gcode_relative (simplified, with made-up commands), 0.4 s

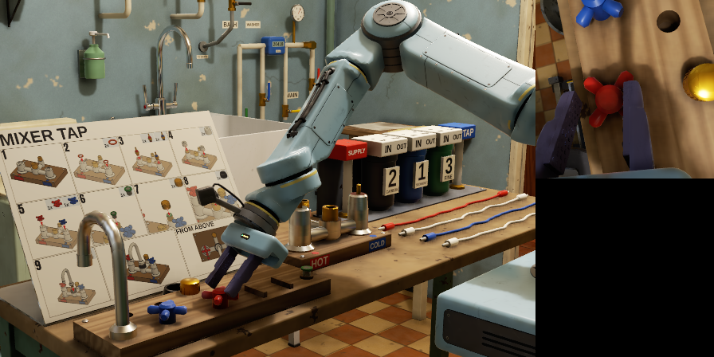R 453 363 36, 8 70 -71, 99 -10 0, 36. Base. Camera -324 1041 399, 69 -69 -20, -71 -71 0

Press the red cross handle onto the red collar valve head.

G91 G1 X-0.9 Y0.2 Z-3.7 A-0.2 B0.2 C0.1 S36.3
